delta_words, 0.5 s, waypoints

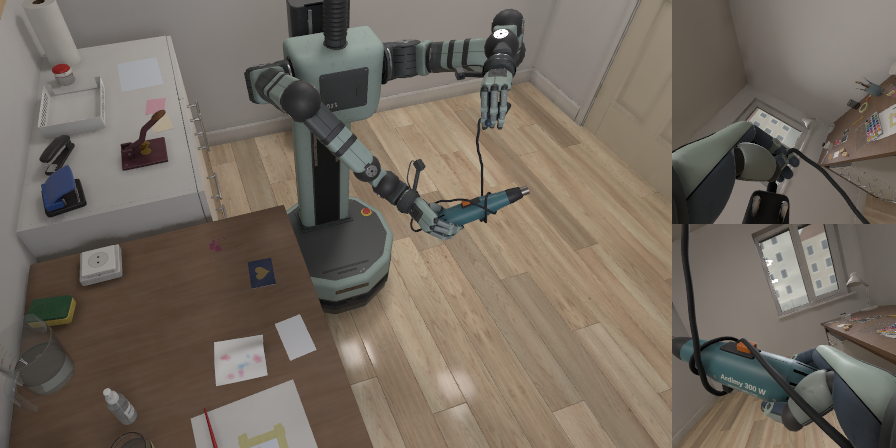R 289 847 762, 95 30 -10, -5 -16 -99, 21, tips 13 16 102, 18 53 104, 7 47 103, -10 46 100. L 298 566 774, -5 73 -69, 33 66 67, 0, tips 11 -49 98, 18 -37 104, 4 -31 99, -10 -38 103. Camera 1025, 0 74 67, 100 0 0

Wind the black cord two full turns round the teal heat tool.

R left 14 up 27 away 84 tipnear 3 ccw 12 tipleft 6 close 15t508557463i498470483m496489493r501497499 L left 2 down 37 near 40 tipaway 4 cw 9 tipleft 1t511466464i496530477m501506496r500500500
